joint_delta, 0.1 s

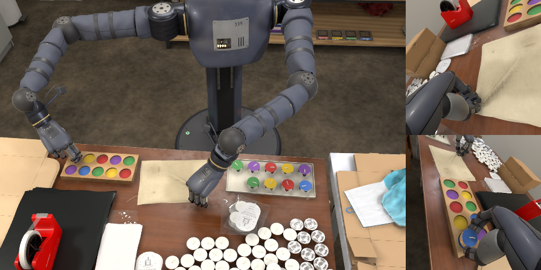R joints 87 94 -93 80 126 -66 -57, 423 -561 44, -5 9 -99, 81 58 1, 31, tips 14 24 124, 24 71 126, 6 69 125, -10 42 57, -22 42 52. L joints 77 -5 -76 52 76 -57 -8, 619 -164 17, 0 0 -100, -48 88 0, 0, tips 14 -40 125, 22 -52 126, 4 -54 125, -12 -52 122, -29 -56 110. Torso joints 519. Base. Camera 1263 -165 1032, -66 2 -76, 10 99 -5

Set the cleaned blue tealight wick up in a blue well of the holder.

R494497494494509506491485t501507499i500496499m500498499r500500500l500500501 L500500500499500500499525t501515499i499483500m500488500r500484501l501485499 B500500500
